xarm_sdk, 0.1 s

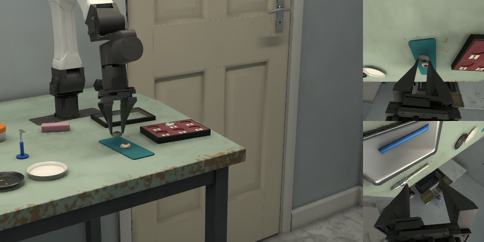R 332 -360 937, 51 52 -69, -15 84 52, 75. L 339 290 856, 30 -10 -95, 35 94 1, 24. Camera 1524 -403 1288, -77 57 -29, 60 80 0
right.set_servo_cartesian([331.5, -360.0, 936.8, 142.9, 30.5, 169.2])
right.set_gripper_position(850)
left.set_servo_cartesian([339.3, 290.3, 855.7, 179.5, 18.6, 159.5])
left.set_gripper_position(275)

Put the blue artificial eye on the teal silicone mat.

left.set_servo_cartesian([339.7, 290.3, 854.0, 179.4, 18.8, 159.5])
left.set_gripper_position(266)
